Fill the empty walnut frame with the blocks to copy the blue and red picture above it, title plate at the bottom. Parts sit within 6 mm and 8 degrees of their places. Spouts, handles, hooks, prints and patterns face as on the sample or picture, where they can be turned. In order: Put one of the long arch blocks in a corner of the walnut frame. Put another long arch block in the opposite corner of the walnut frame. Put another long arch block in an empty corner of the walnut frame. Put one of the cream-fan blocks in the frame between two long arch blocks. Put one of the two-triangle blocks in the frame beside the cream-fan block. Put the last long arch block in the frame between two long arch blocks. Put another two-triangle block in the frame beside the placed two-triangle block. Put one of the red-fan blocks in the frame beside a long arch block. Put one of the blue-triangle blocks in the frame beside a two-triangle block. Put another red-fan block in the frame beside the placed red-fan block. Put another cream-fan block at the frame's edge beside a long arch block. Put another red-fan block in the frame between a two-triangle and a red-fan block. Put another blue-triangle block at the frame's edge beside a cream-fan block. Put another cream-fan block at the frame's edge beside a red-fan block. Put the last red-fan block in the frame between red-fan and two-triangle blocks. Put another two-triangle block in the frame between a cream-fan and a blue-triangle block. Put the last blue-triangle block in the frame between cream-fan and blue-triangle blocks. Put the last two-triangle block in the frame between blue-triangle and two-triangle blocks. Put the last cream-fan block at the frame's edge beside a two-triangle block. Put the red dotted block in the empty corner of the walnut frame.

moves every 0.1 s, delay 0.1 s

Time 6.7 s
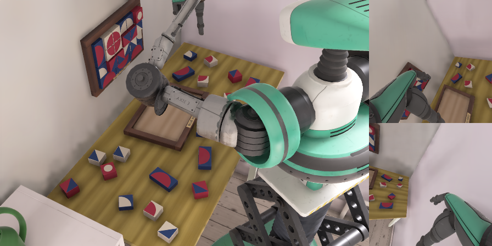C546 R615651556501600499448501585096t515488623i524605624m506606625r490540567l478539559e691644496 L501671525500600499552499415096t515512623i523394624m506394625r490460566l479461559e473667444

hold
hold
hold
hold
hold
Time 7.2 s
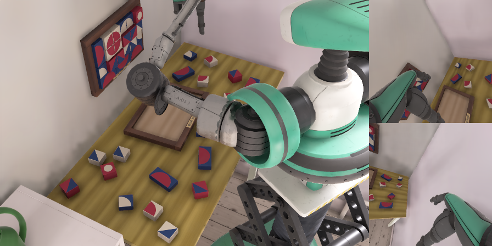C546 R616650555501600500448501585096t515488623i524605624m506606625r490540567l478539559e691644496 L501670524500600500552500415096t515512623i523394624m506394625r490460566l479461559e473667444

hold
hold
R500500499i500498501 L500500498500501500500i500502501
R496506499500499500500t500506501i500491501m500494500 L501505495500504500500t500494501i500509501m500506500e494499490
R492515499500497500500t500511501i500486501m500488500 L502512490500509500500t500489501i500514501m500512500e489500481
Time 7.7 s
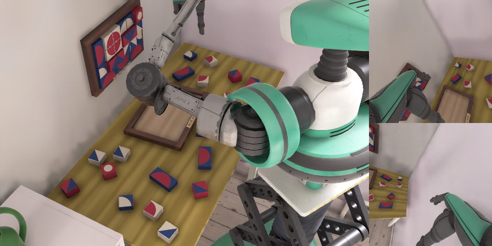C546 R616651555501600500448501585096t515488623i524604625m506606625r490540567l478539559e691644496 L501671523500600500551499414096t515512623i523396625m506394625r490460566l479461559e473667443

R486527499500495500500t500511501i500488500m500488500 L503521481500518500500t500489501i501512500m500512500e485511470
R479537498500493500500t500512500i500490500m500488500 L504530473500525500500t500488500i501510500m500512500e484522461
R474546498500492500500t500512500i500491500m500488500e499522511 L505537467500531500500t500488500i500509500m500512500e485528452
R472552498500491500500t500506500i500496500m500494500e499515506 L506542464500534500500t500494500i500504500m500506500e488530447
R471553497500491500500t500505500i500497500m500495500e498510506 L506543462500536500500t500495500i500503500m500505500
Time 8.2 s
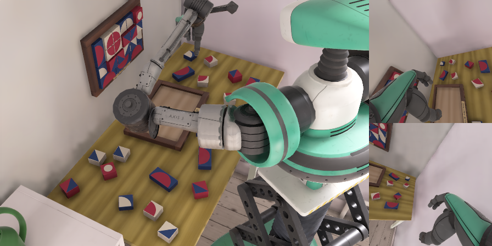C546 R604673554501600499437501578062t515508624i524584626m506585625r490540567l478539559e690655502 L504688509499600500505500400062t515492624i524416626m506415625r490460566l479461559e464678420

R471554497500491500500t500504500m500498500r500500499e497516510 L506543462500536500500t500496500m500502500
R471555498500491501500t501514499i500493499m500493499r500500497l501500498 L507544463500536500500t500486499i499507499m500507499r500499498l500500498
R471556499500490501500t500502500i500499500m500499500r500500499l501500500 L507546463499536499500t500498500i500501500m500501500r500499500l500500501
R472556499500490501500t500498500r500500501 L506546463499536499500t500502500l500500501
R472557498500491500500l500500501 L506547463500536500500r500500501
